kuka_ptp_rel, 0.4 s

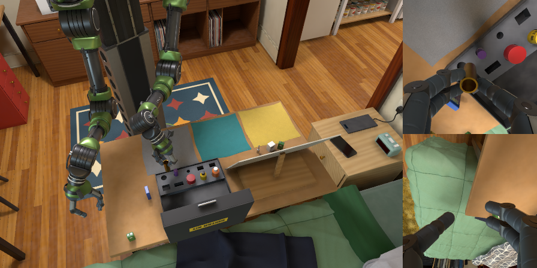R joints 35 11 102 -26 -78 -116, 521 -551 135, 31 -3 -95, 9 100 0, 41, tips 0 -30 146, 12 29 147, -12 29 147. L joints -51 34 70 -39 -89 -112, 530 -207 140, 0 0 -100, 93 36 1, 14, tips 0 17 145, 12 -14 146, -12 -15 146. Torso joints 669. Base. Camera 1204 -511 1198, -51 38 -77, 63 78 -4

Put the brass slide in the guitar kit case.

R: PTP_REL {A1 -0.06, A2 -0.02, A3 0.05, A4 -0.05, A5 -0.04, A6 0.03}
R: GRIP(41.6)
L: PTP_REL {A1 -0.96, A2 0.90, A3 -7.33, A4 -0.50, A5 4.44, A6 4.77}
L: GRIP(0.0)
